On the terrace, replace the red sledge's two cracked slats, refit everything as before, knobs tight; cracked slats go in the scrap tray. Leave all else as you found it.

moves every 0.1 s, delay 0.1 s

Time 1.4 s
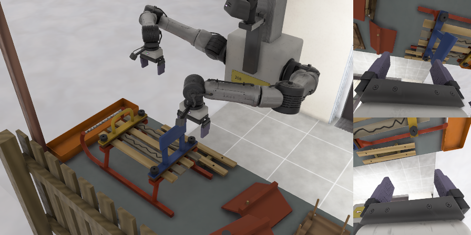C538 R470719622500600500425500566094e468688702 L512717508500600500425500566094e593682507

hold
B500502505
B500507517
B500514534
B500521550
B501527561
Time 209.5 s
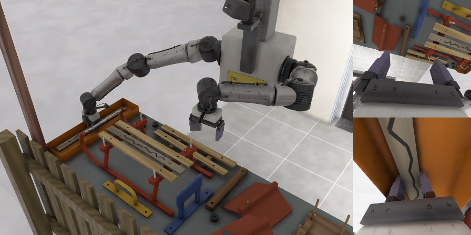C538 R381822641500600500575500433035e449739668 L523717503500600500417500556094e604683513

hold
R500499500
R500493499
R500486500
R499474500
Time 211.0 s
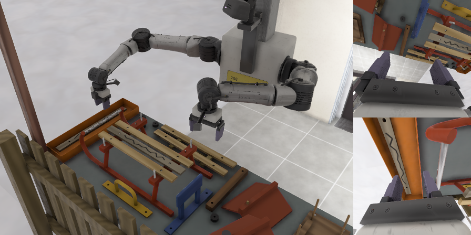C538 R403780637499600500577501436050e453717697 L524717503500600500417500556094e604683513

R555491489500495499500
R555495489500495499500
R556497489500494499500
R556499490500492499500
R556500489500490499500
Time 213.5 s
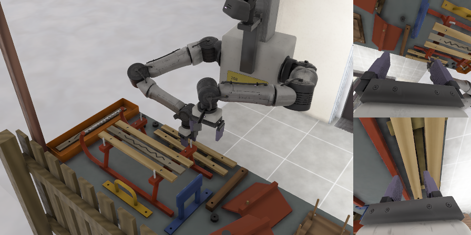C538 R511804587500600500569500572050e451737638 L524717503500600500417500556094e604683513

R500500500
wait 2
R500506500
R500514499
R500525499
R500532500
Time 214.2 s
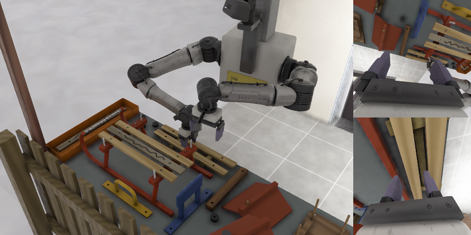C538 R511807587500600500569500572050e451738638 L524717503500600500417500556094e604683513

R500529500
R500520500
R500510500
hold
hold
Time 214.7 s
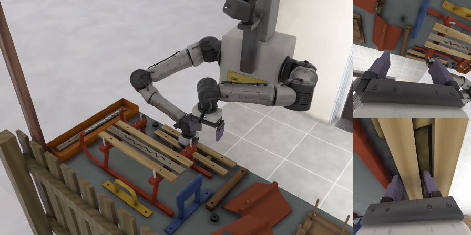C538 R511819587500600500569500572050e454745638 L524717503500600500417500556094e604683513

R500499500500500500474
hold
hold
hold
hold
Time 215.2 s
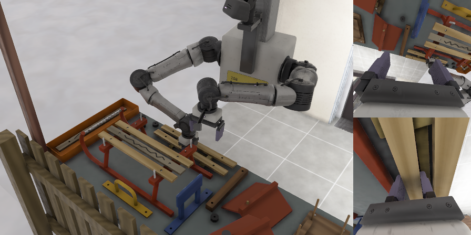C538 R511819587500600500569500572036e454745638 L524717503500600500417500556094e604683513

hold
R500499500
R500494500
R500488500e497491499
R500485500
R499485500
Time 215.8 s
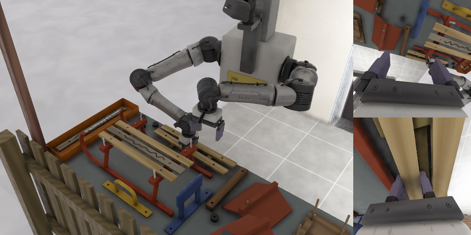C538 R511817587500600500569500572035e453743638 L524717503500600500417500556094e604683513

R500491500
hold
hold
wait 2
R501494502
R501486504500499499500
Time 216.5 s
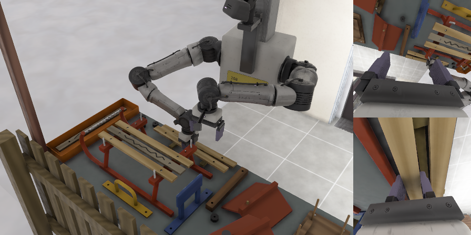C538 R511813587500600500569500572035e452741638 L524717503500600500417500556094e604683513

R499474506
R495463508500498500500
R490454507500498500500
R485451505501498500500e490467515
R482450502e491466516
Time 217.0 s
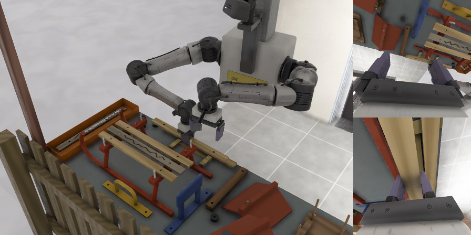C538 R509798590500600500567500574035e449733643 L524717503500600500417500556094e604683513

R481451500500499500500e494470517
R479453495e496472515
R477458490
R470467482
R464476476
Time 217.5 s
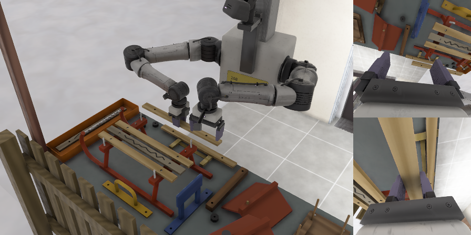C538 R499773589500600500566500575035e446717651 L524717503500600500417500556094e604683513

R461488474
R462500476
R468514483
R476524490
R486529496
